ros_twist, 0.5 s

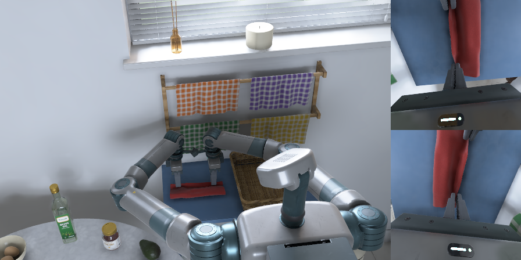R 698 146 27, 6 0 -100, 100 0 6, 6. L 706 308 29, 6 0 -100, -100 0 -6, 2. Base. Camera -752 311 1364, 81 -5 -58, -10 -99 -5

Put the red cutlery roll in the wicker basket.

right_twist: {linear: {x: 0.023, y: 0.002, z: -0.003}, angular: {x: -0.01, y: -0.17, z: 0.00}}
right_gripper: {position: 0.021}
left_twist: {linear: {x: 0.023, y: -0.002, z: -0.004}, angular: {x: 0.00, y: -0.16, z: 0.00}}
left_gripper: {position: 0.021}
cmd_vel: {linear: {x: 0.000, y: 0.000}, angular: {z: 0.000}}
